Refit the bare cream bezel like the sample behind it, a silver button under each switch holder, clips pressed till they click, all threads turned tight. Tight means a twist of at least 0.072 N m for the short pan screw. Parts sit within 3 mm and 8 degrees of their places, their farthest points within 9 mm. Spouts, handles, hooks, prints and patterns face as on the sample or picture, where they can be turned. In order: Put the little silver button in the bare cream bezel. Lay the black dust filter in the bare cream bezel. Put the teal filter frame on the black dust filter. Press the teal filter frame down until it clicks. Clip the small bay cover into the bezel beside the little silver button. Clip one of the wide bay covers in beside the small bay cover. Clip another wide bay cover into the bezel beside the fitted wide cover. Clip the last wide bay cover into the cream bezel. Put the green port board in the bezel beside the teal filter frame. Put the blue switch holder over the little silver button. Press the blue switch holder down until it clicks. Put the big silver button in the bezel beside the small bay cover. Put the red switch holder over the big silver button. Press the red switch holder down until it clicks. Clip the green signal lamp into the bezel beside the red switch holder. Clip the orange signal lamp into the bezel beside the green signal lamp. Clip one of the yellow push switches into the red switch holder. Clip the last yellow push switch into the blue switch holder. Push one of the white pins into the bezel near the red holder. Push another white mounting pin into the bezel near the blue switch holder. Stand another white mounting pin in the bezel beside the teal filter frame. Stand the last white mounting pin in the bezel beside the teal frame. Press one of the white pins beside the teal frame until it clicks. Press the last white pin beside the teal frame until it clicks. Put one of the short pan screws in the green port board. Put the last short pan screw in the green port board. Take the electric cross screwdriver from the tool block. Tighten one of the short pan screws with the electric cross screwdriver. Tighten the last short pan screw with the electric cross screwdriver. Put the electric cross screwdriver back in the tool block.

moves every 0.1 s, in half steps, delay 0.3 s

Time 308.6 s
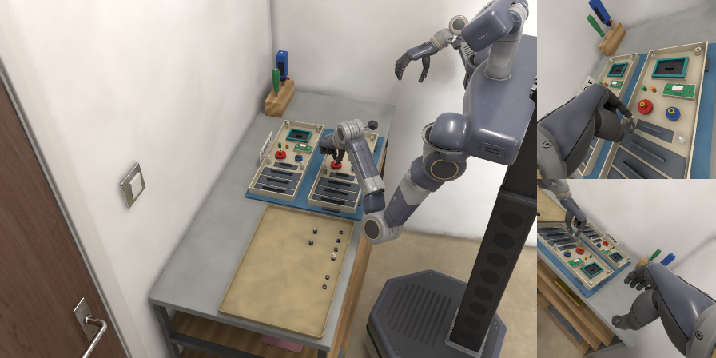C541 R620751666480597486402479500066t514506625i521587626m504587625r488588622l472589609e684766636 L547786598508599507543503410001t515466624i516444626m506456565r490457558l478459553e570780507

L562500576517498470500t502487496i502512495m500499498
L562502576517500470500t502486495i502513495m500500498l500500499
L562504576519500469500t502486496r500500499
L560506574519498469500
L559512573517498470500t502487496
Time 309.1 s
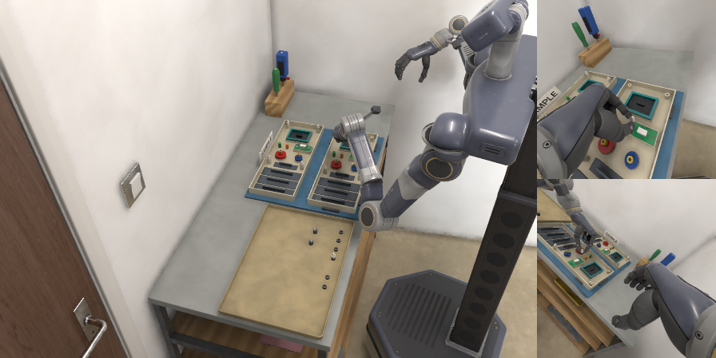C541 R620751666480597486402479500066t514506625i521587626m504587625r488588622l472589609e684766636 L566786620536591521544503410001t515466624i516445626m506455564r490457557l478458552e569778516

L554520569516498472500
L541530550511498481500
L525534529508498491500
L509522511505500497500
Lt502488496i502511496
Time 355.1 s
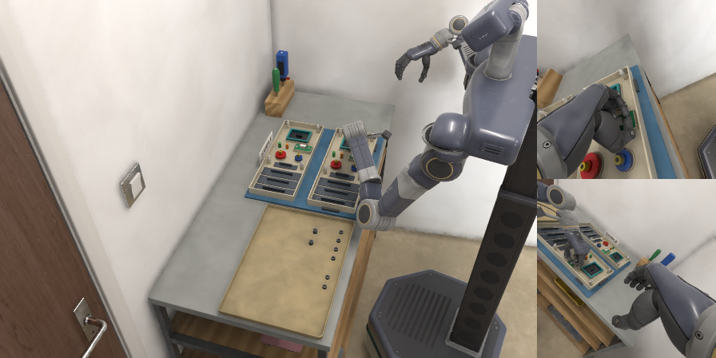C541 R620751666480597486402479500066t514506625i521587626m504587625r488588622l472589609e684766636 L574803616513599501484504401000t519465607i520446608m506455562r490457556l478458551e567777516

Lt500502500m500501506r500501504l501502505
L500496497i498496500m500500506r500501503l500501503
L500484497t500499500m500500506r500501506l501501505
L500466497m500500505r500501505l500501504
L501450498m500501504r500501504
L501438498r500500502
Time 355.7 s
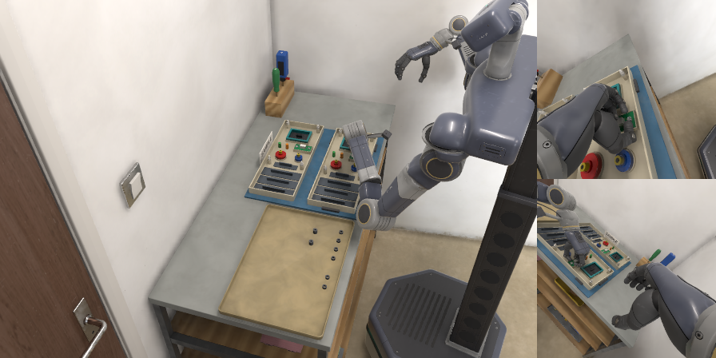C541 R620751666480597486402479500066t514506625i521587626m504587625r488588622l472589609e684766636 L574802616513599501484503401007t518469607i519438608m506456568r490459560l478460555e567777516

L500440497m500500502r500500502l501500501
L500450497
L503472497
L503490497
hold
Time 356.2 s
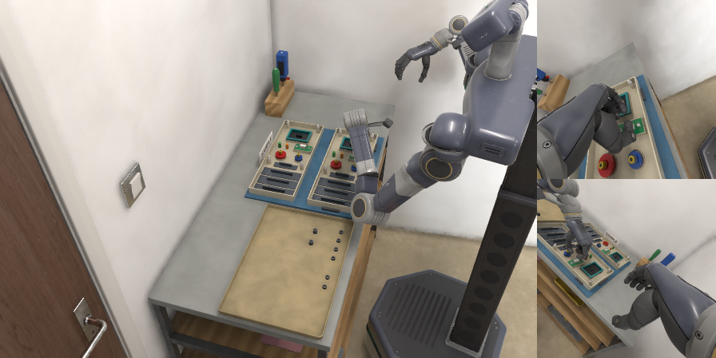C541 R620751666480597486402479500066t514506625i521587626m504587625r488588622l472589609e684766636 L574789616513599501484504401006t518468607i518438608m507457574r490460565l478461559e562773520

hold
hold
B500499506
B499496515
B499493527
B498490537
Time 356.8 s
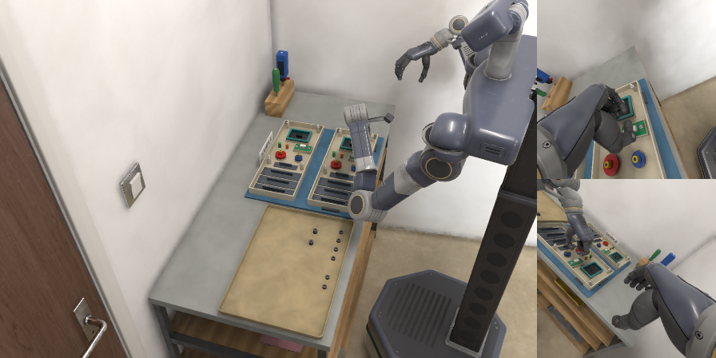C541 R620751666480597486402479500066t514506625i521587626m504587625r488588622l472589609e684766636 L574786616513599501484504401006t518468607i518438608m507456574r490460566l479461559e561772521

B498487547
B497485555
B497483562
B497482568
B498481574
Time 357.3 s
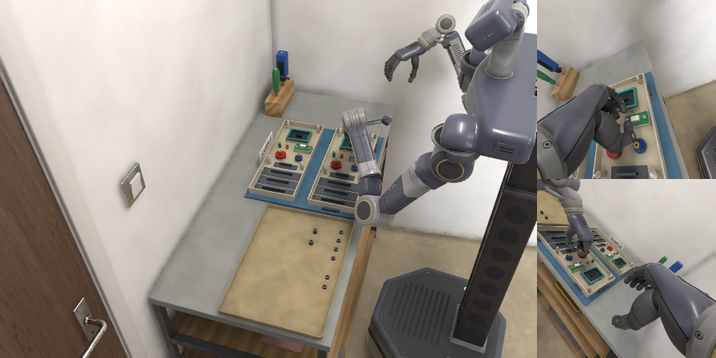C541 R609751665481597484403479489066t514506625i521587626m504587625r488588622l472589609e676766643 L568786610513599503495503400006t518468607i518438608m507456574r490460566l479461559e566772515

B498480577
B497479579
B497479579
B497479577
B497480574
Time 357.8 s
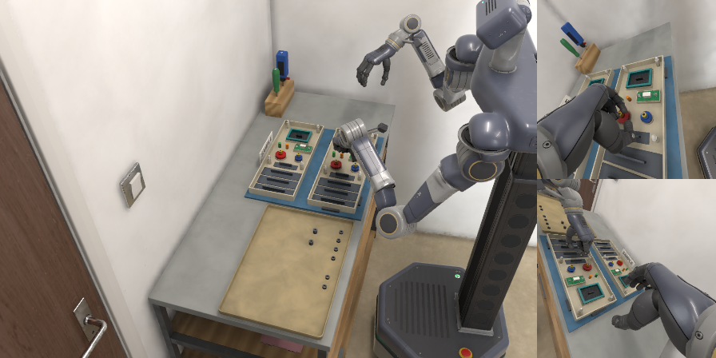C541 R582751659486597479409479464066t514506625i521587626m504587625r488588622l472589609e653766656 L558786596512599506521504402006t518468607i518438608m507456574r490460566l479461559e581772503

B497482570
B498484564
B498485557
B498487548
B498490539
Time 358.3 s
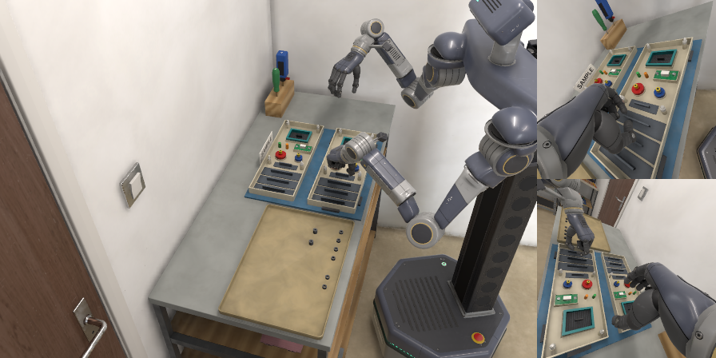C541 R557751645493597476423479439066t514506625i521587626m504587625r488588622l472589609e625766662 L551786577510599509548503412006t518468607i518438608m507456574r490460566l479461559e600772495

B499493528
B499495518
hold
hold
hold
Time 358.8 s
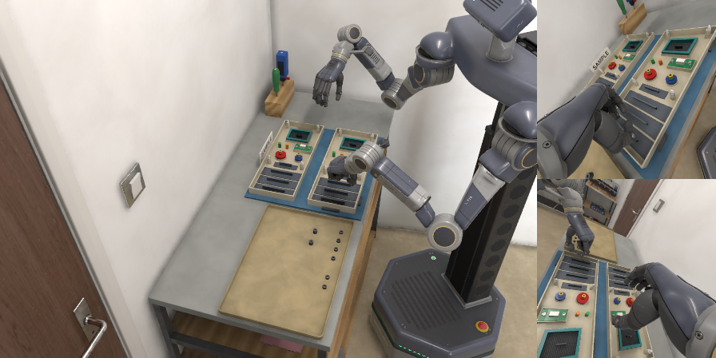C541 R544751634497597475435479427066t514506625i521587626m504587625r488588622l472589609e608766662 L550786566508599511562503422006t518468607i518438608m507456574r490460566l479461559e611772493

hold
hold
R494494519503508500500t501503500i500497500m500496500r500496500l500497500
R485490540503516500500i500496500l500497500
R477488559506524500500t500503500l500498500
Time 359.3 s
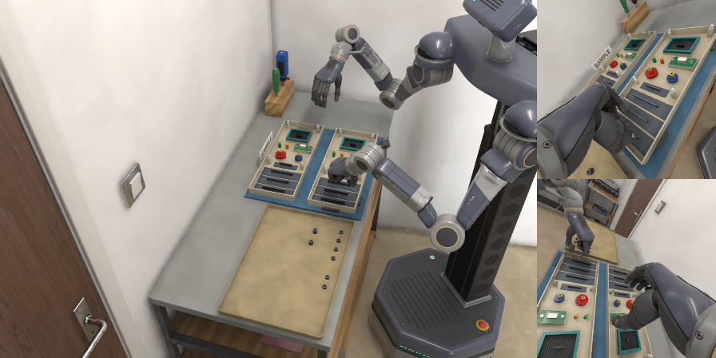C541 R543751633497597475435479427066t514506625i521587626m504587625r488588622l472589609e607766662 L550786565508599511563504423006t518468607i518438608m507456574r490460566l479461559e612772493

R472486570507532498500t501513499i500494500m500497500l500501499
R468482578507536498500t500501500i500499500m500499500l500504498
R467482579507536498500i500501500l499503498e499470526
R465484578507536498500m500501500l499503498e499468526
R467484577507536498500l499503498e496470523
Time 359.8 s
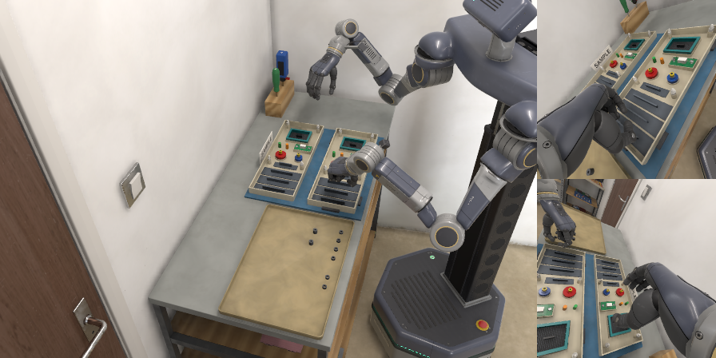C541 R538749645494598480423483438056t515512625i521583626m504583625r488584622l473583611e607762665 L550786565508599511563503423006t518468607i518438608m507456574r490460566l479461559e612772493

R467484579508538496500e492470522
R467484579508538496500l499504498e489468519
R465486578507536495500l499504498e487466518
R465488578507536495500l499504498e486464517
R465492578507536495500
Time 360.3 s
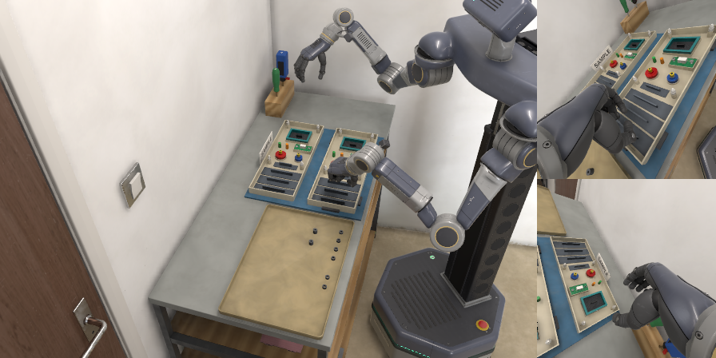C541 R528745667492599488406488467058t515510625i521583626m504583625r488584622l474582611e606754672 L550786565508599511563503423006t518468607i518438608m507456574r490460566l479461559e612772493

R464494580507536495500l499503498
R464496580505536494500l499503498
R465498578504536495500l499503498
R464500580504536495500l499504498
R463504581505534494500l499504498e469454505
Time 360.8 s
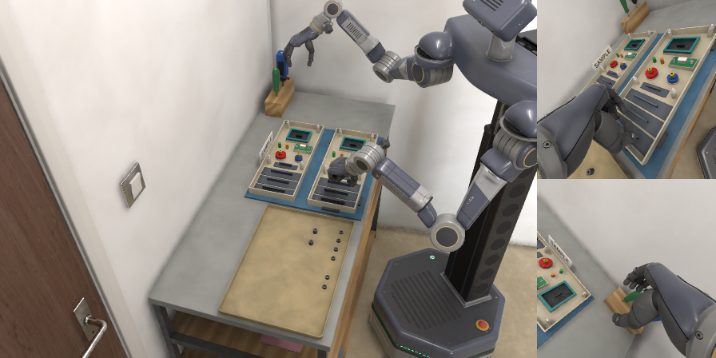C541 R518743690495600496400495500058t515510625i521583626m504583625r488584622l473583611e601744676 L550786565508599511563504423006t518468607i518438608m507456574r490460566l479461559e612772493

R463508584504526495500l499504498e465448504
R463512587503516497500
R466514574
R476510553
R488504527
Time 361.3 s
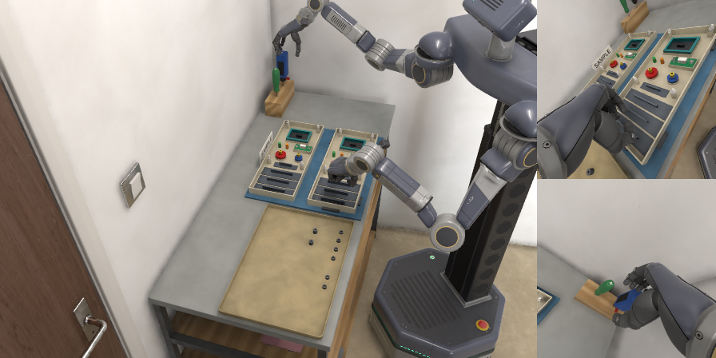C541 R508744713500600499405500531058t515510625i521583626m504583625r488584622l473583611e593732678 L550786565508599511563504423006t518468607i518438608m507456574r490460566l479461559e612772493

hold
hold
hold
hold
hold
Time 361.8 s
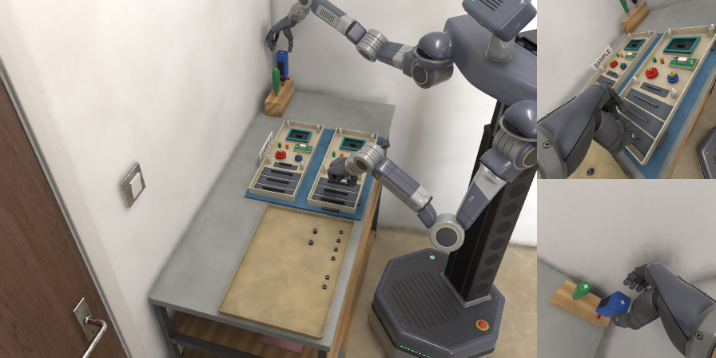C541 R502746726500600500406501533058t515510625i521583626m504583625r488584622l473583611e585722677 L550786565508599511563503423006t518468607i518438608m507456574r490460566l479461559e612772493

R503498497
R504498495
hold
hold
hold
R502514501
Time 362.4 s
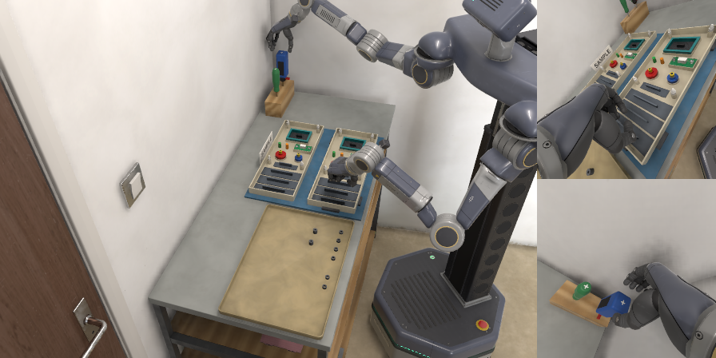C541 R502746725500600500406500533058t515510625i521583626m504583625r488584622l473583611e586723677 L550786565508599511563503423006t518468607i518438608m507456574r490460566l479461559e612772493

R502532504500498500500
R503548503
R503556500
R504560498
R503558497
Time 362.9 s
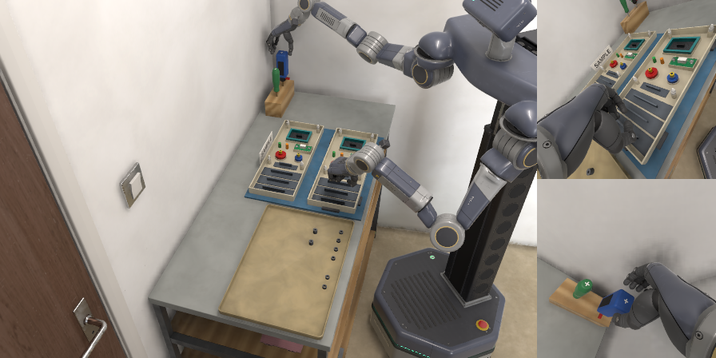C541 R502751726500600500405500532058t515510625i521583626m504583625r488584622l473583611e586725676 L550786565508599511563503423006t518468607i518438608m507456574r490460566l479461559e612772493

R504550498
R504538498
R503518500
hold
R503498497
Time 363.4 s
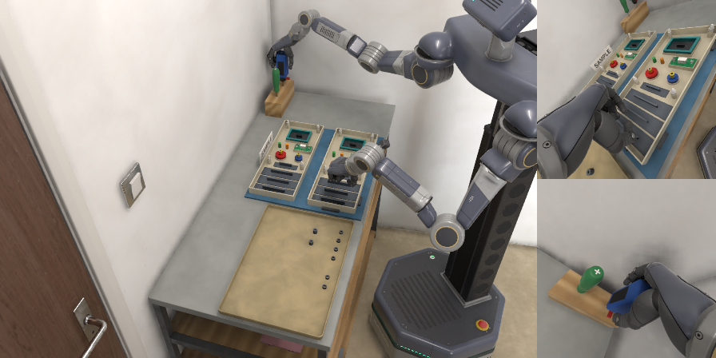C541 R502767726500600500405500532058t515510625i521583626m504583625r488584622l473583611e587734675 L550786565508599511563503423006t518468607i518438608m507456574r490460566l479461559e612772493

Rt500504500i500496500m500496500r500496500l499504498
Rt500512500i500488500m500488500r500488500l499496498
Rm500488500r500488500
Rt500511500i500487500m500488500r500488500
Rt500501500i500498500m500499500r500494500l500492499
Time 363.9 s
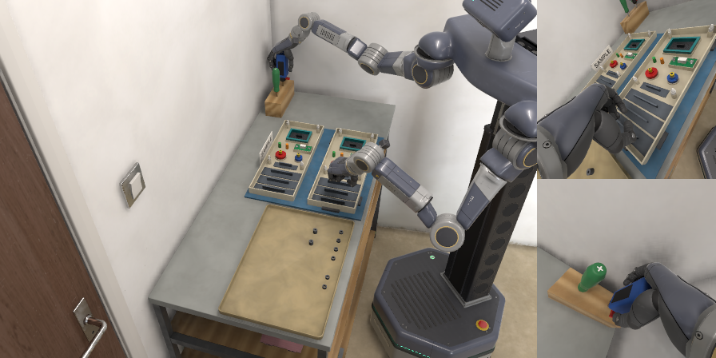C541 R502769726500600500405500532054t515512625i521581626m504581625r488582622l473583611e587735674 L550786565508599511563503423006t518468607i518438608m507456574r490460566l479461559e612772493

Rt502521494i500489497m500495498r500497499l500492500
Rt504542483i499478493m500490496r500494498
Rt506554471i499469488m501485494r501491498
Rt506552473r501492498
Rt505552472i499466487m501482494r501492498l500497500
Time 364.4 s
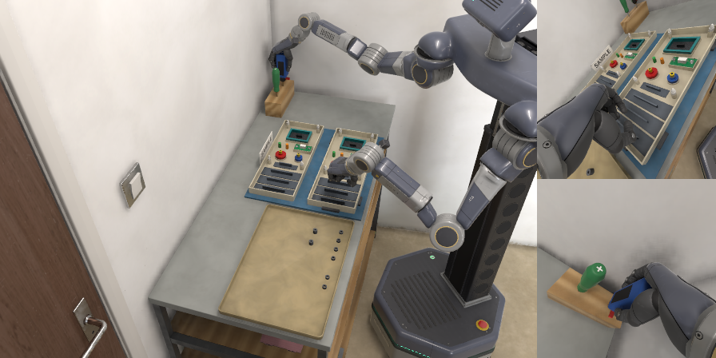C541 R502769726500600500405500532037t516521625i521573626m504573625r487572622l472571609e587735674 L550786565508599511563503423006t518468607i518438608m507456574r490460566l479461559e612772493

hold
hold
hold
hold
hold
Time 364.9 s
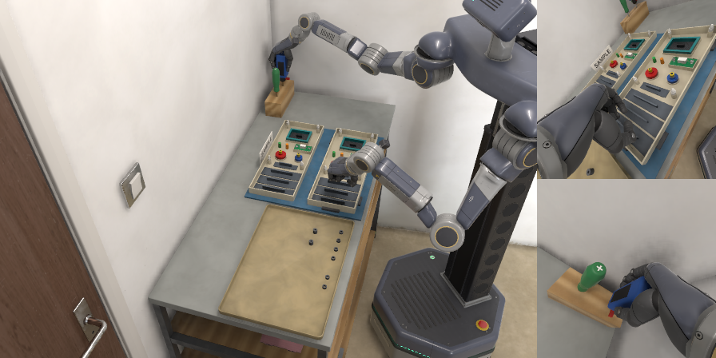C541 R502769726500600500405500532035t516522625i527572626m505573625r488572622l472568609e587735674 L550786565508599511563503423006t518468607i518438608m507456574r490460566l479461559e612772493

hold
R503494497
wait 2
R503472497t507552473i493469488
R503448497
R503430497e497460510
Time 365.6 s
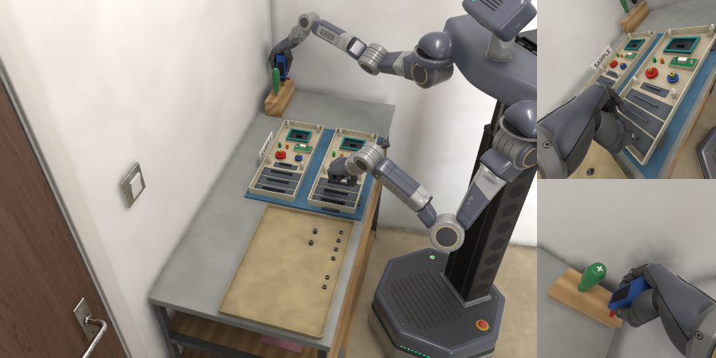C541 R502769726501600500405501532035t515522624i527571626m506573625r488572622l472568609e587735674 L550786565508599511563503423006t518468607i518438608m507456574r490460566l479461559e612772493

R503422497
R504420498
R508426494499498502500 L502498501t500501500
R534450482499496502500i493468487r501492498 L503500515500506500500
R562476464502492501500 L504502529499514502500
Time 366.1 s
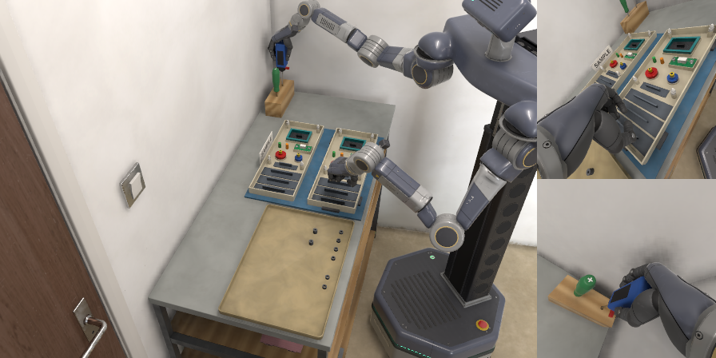C541 R502754726500600500405500532035t516522625i527571626m506572625r487572622l472568609e587728676 L550786565508599511563503423006t518468607i518438608m507456574r490460566l479461559e612773493

R581490451500482500500 L506502539497522503500
R583490442500470500500t504553471i504468488r501494499 L505502544497530503500
R577492434500462500500e554540504 L504502545497534503500
R568498426498462499500t500553471i503467488e547536500 L504502545499534504500
R558500418498462499500 L504502545499534504500
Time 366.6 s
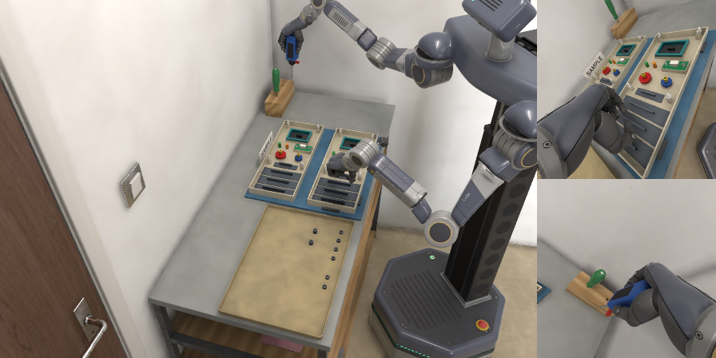C541 R515745718500600500403500522034t521522624i516572625m503570625r488567621l472568609e595732679 L550787572508599508553503415007t518469606i518438608m507456574r490460566l479461559e609770495

R552502413498462499500t499552472 L504502545499536504500
R545504410498460499500 L505502544498536506500
R542506410498462499500t499551473m501485494 L507508545498534506500
R541506409500462500500e517530486 L506516542499534504500
R542506407500462500500e516526487 L506522536500536506500
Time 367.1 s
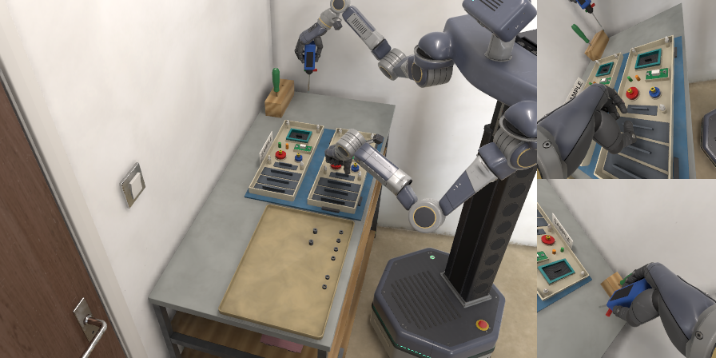C541 R530746697500600500401500488035t519522624i520572626m504571625r489569622l472568609e607744678 L550788585507600504522502402007t518469606i518438608m507456574r490460566l479461559e599764501

R542504407498462499500 L504530527500536506500
R542506407498462499500 L504538517499534504500
R541506409500462500500 L502542507499534504500
R541506409500462500500 L503542500500532506500
R539504407498460499500e500520484 L504542498502524504500
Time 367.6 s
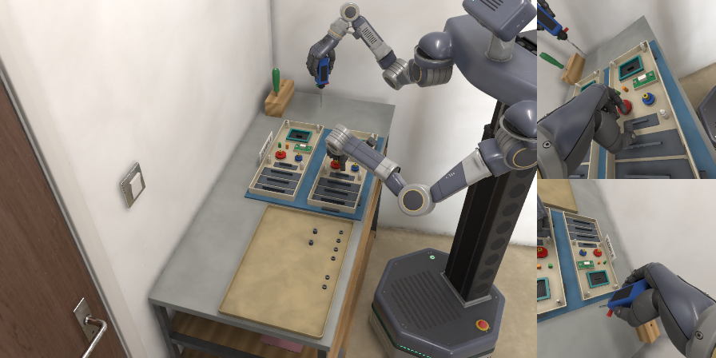C541 R541748673500600501411500454035t517522624i521572626m504572625r489570622l472568609e611752674 L551794594503600500489501401007t518469606i518438608m507456574r490460566l479461559e593758511

R540504406498460499500e500518487 L504540498502514501500
R542506407498462499500e502516488 L503532497502506501500
R542508407498462499500t501552473m500483494e502512491 L503522497
R541508409499462502500e501510490 L501514496499500502500
R541510409499462502500e505506497 L501516496
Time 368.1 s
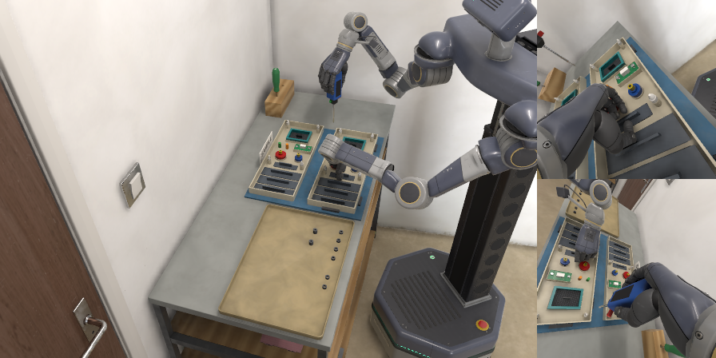C541 R551750649500600502433501426035t517522624i521572626m504572625r489570622l472568609e612758670 L551806595500600500467500406007t518469606i518438608m507456574r490460566l479461559e593756517

R541518411498464499500e508504499 L502520494t499501501
R540526419498466499500e505516488 L501524493t499501502i499500500
R532532438498476499500e507530477 L501524493
R522532458498488499500e510534472 Lt499502503
R510520479e510524482 Lt499502504
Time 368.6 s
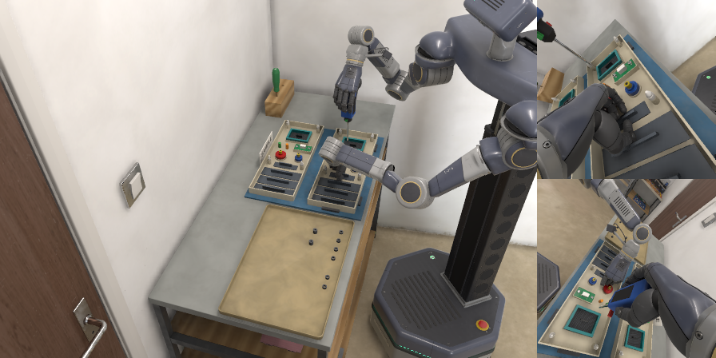C541 R562754625500600502462501408035t515522624i521572626m504572626r488571622l472568609e613760668 L551807595499600500467500406006t518468604i518437608m507456575r490460566l479461559e593757517

R504506493t503551474i499468488m501483493r500491497e505506494 Lt499503504
Re502500501 Lt499503505
hold
Rt503552472i505467488m502482493 Lt499504505
Lt499504506
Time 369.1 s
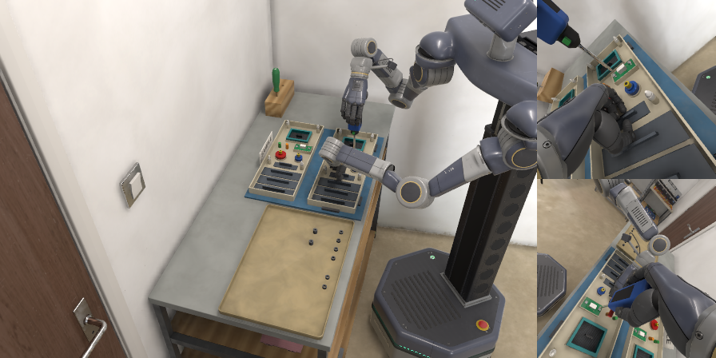C541 R566760617500600501470501405035t515522624i516572625m503572626r488571622l472568609e615766663 L551807595499600500467500406006t518467604i518437607m507456575r490460566l479461559e593757518

R497498500
R496500502t503548475i491486494m501478492 Lt499505506
Rt503543479i491497499m501476491
Rt503539482i492498499m501476491 Lt499506507
Rt506537483 Li500501501
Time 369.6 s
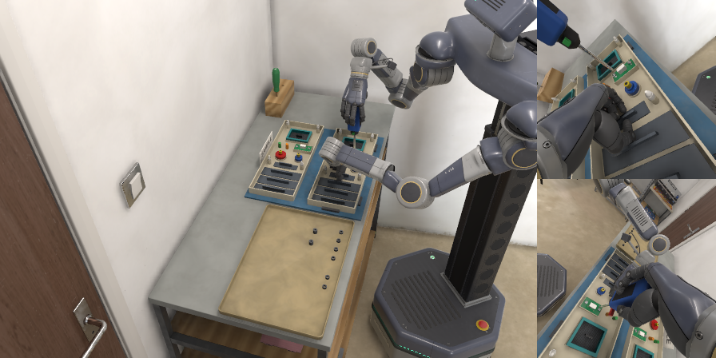C541 R566760617500600501470501405024t513526623i529554621m504576626r487575622l472568609e615766663 L551807595499600500467500406005t518467605i518437608m507456575r490460566l479461559e593757517

Rt508537484r503486496 Lt498507507
hold
R503500500499500502500 Lt498508507
R512506505495500503500 Li500501500
R516510506492500504500t509537484i497494498m504474490r503488497
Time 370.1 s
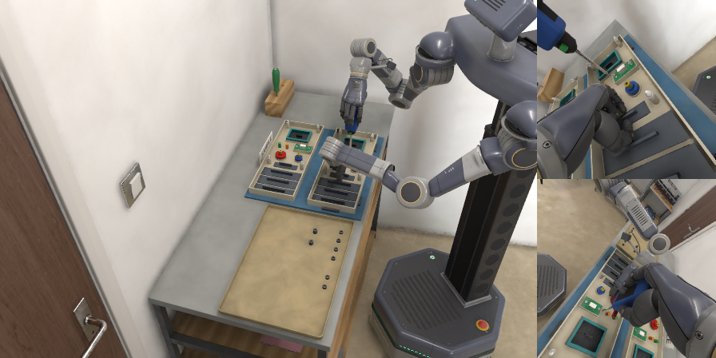C541 R566760618500600501470501405025t510527623i523558623m501577626r486576622l471567609e615766663 L551807595499600500467500406005t518467605i518437608m507456575r490460566l479461559e593757517

R509508502 Lt497509507
R501504498t510538483r502488497
R498504499
R500504500t510537484i497494498 Lt497509507
R500504500500500500500
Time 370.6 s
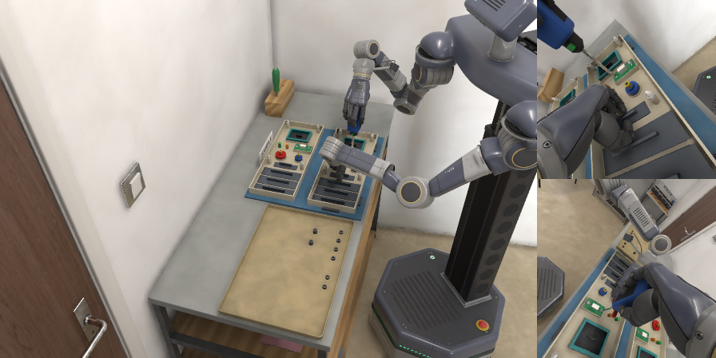C541 R568762618498600497470496405025t510527623i523558623m501577626r487576622l471567609e619770658 L551807595499600500467500406006t518467606i518437608m507456575r490460566l479461559e593757518

Lt497510506
R497506500 Li500501499
Rt509536485
R497504500
Lt499506503
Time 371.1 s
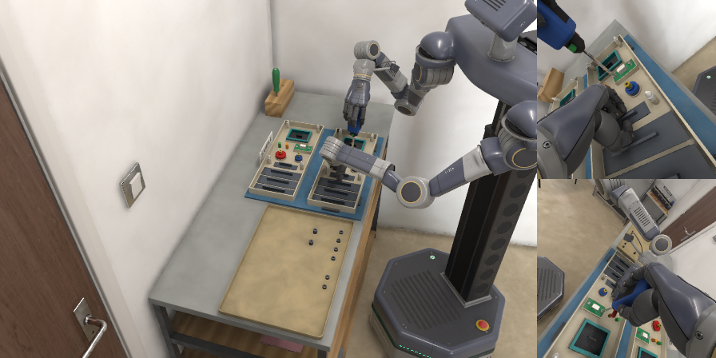C541 R568763618498600496470496405025t512528623i523559623m501577626r487575621l471567609e620771658 L551807595499600500467500406006t518468605i518437608m507456575r490460566l479461559e593757518

Lt500501501i500503499m500500499r500500499
Lt501498500i501506498m500500497r500500497l500500497
Rt509540482i497487496m504469488l502498500 Lt500496499i501507497
Lm500500497r500500497
Li501507498m500500497r500500497l501499498
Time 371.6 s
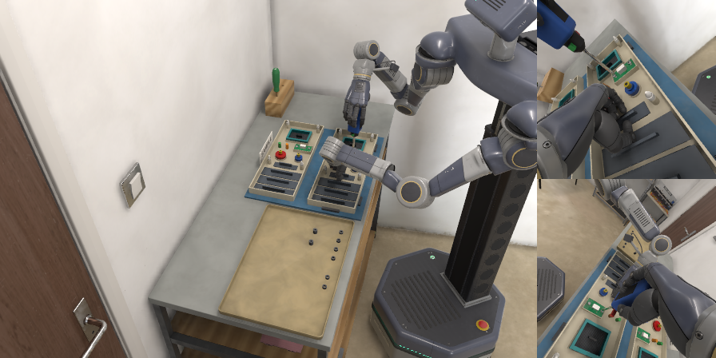C541 R568763618499600496470496405025t513528623i523560623m501577626r487574621l471567609e620771658 L551807595499600500467499406006t517468604i518438607m507456574r490460566l479461559e593757518

Rt506539482m504471488l502498500 Lt501498501i501506499m500500497r500500497l501499498
Rt505537484i497489496m504474490 Lt501499502m500500497r500500497l500499498
Rt505536485i497490496 Lt500501502i500504500m500500497r500500497l500500498
Rt505535486i497490497m504473490 Lm500500497l500500498
Rt505534487i497491497 Lt500503502i500503500m500500497r500499498l500499498
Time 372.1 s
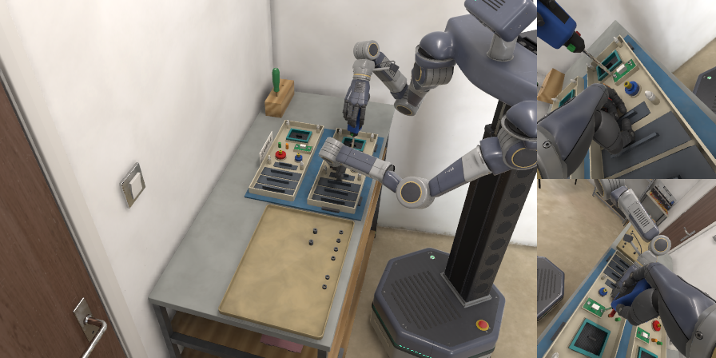C541 R568763618498600496470496405025t515527624i523559624m501575626r487572621l472565609e620771658 L551808595499600501467501406003t518465603i518439606m507456569r490460561l479460555e593757518

Rt504533487r501492498 Lt500503503m500500499r499498500l500499500
Ri497493497m505476491 Lt500503503i500502501m500500501l500500501
Rt504531489i497494498m505477492 Lm500500502r500499502l500501502
R498500499r502493498 Lt500501502i500503500r500500501
R498490499t504532488m503474490 Lm500499500l501500500
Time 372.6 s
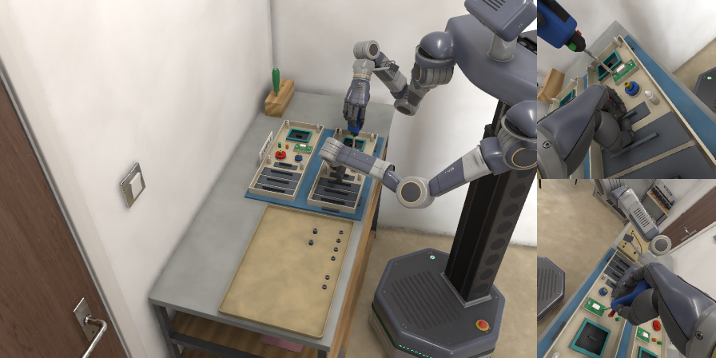C541 R568763618499600496470496405025t515527624i523559624m501575626r487572621l471564609e620771658 L551808595499600501467501406003t517466603i518439606m507456565r490459558l479459553e593757518

R498486499 Lm500500499r500500499
Rm503476491
Rt504531489l503499499
Ri497494498
Rt504530489i497495498r501494499
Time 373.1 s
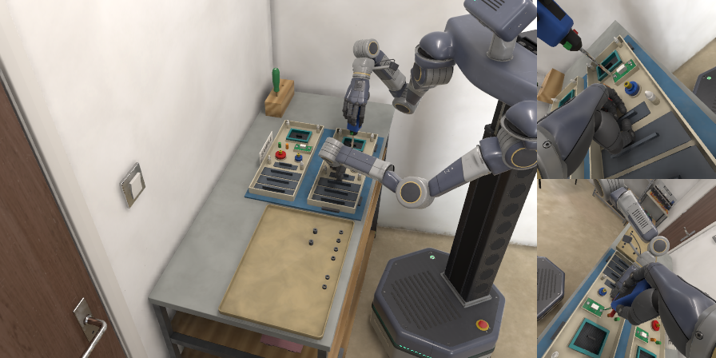C541 R568761618498600497470496405026t515526624i522559624m502575626r488572621l471564609e619770659 L551808595500600501467501406004t517466603i518439606m507456566r490458559l479459554e593757518

Rl502501500
hold
R501500498
Rt504532488i497494498m503475490r501493498
hold
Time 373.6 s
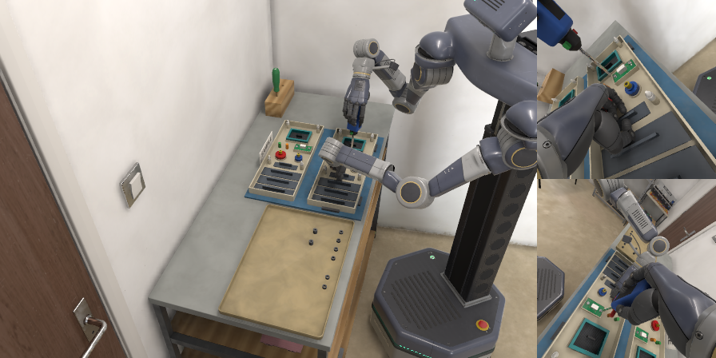C541 R568761618498600497470496405026t515526624i522559624m502575626r488572621l472565609e619770659 L551808595500600501467501406003t517466603i518439606m507456566r490458559l479459554e593757518

hold
R500496494501500498500
R498496493502500494500
R500500494
R500504497
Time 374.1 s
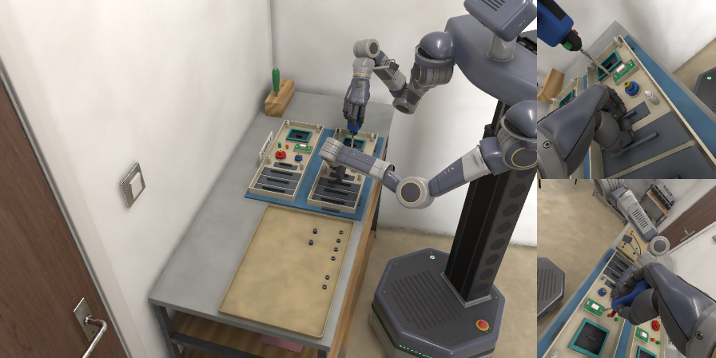C541 R568761618498600497470496405026t514526624i522559624m502575626r487572621l472565609e619770659 L551808595500600501467501406003t517466603i518439606m507456566r490458559l479459554e593757518

R501504498
R501502498
R501502498
R500502500
hold
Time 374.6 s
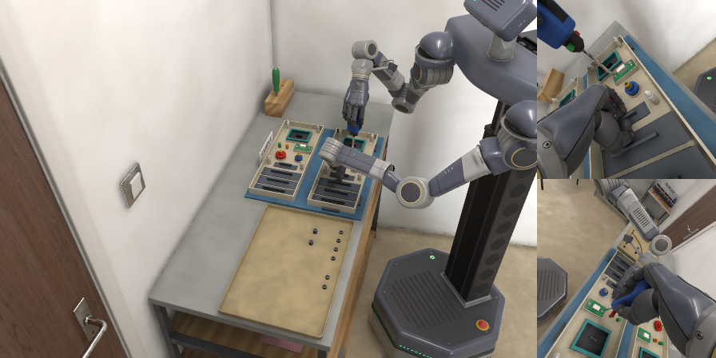C541 R568762618501600497470498405026t514526624i522559624m502575626r487572621l472565609e618769659 L551808595500600501467501406003t517466603i518439606m507456566r490458559l479459554e593757518

R500500497
hold
hold
R500504500
R501508498
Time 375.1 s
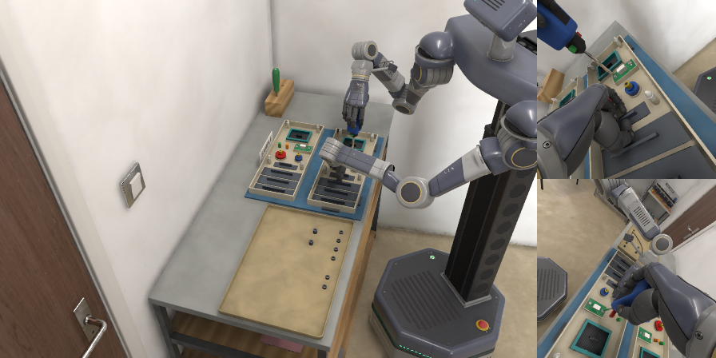C541 R568763617501600497470498405026t514526624i522559624m502575626r487572621l472565609e618770659 L551808595500600501467501406003t517466603i518439606m507456566r490458559l479459554e593757518

R501506498
hold
hold
hold
R498506499
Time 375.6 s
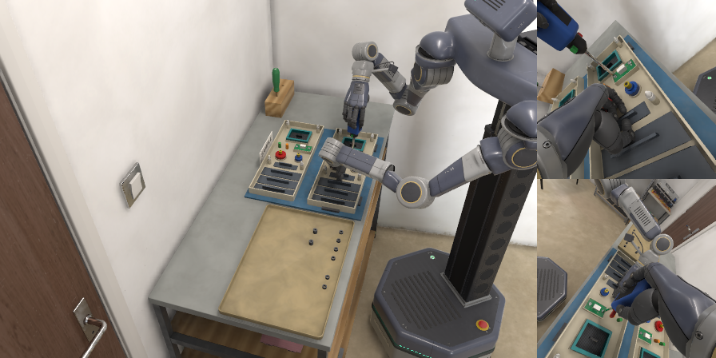C541 R568764617501600497470498405026t514526624i522559624m502575626r487572621l472565609e619771658 L551808595499600501467501406003t517466603i518439606m507456566r490458559l479459554e593757518

hold
hold
R500506500
hold
hold
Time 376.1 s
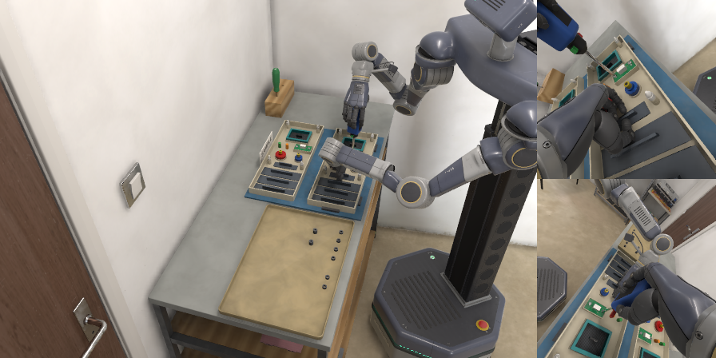C541 R568764617501600497470498405026t514526624i522559624m502575626r487572621l472565609e619771658 L551808595499600501467501406003t517466603i518439606m507456566r490458559l479459554e593757518

R498508499
hold
hold
hold
hold
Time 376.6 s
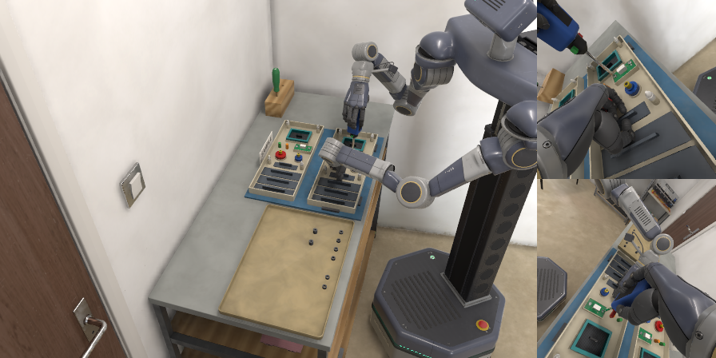C541 R568764617501600497470498405026t514526624i522559624m502575626r487572621l472565609e619771658 L551808595499600501467501406003t517466603i518439606m507456566r490458559l479459554e593757518

Rt505533487m504474490r501494499l504500500
hold
R500508500
hold
hold
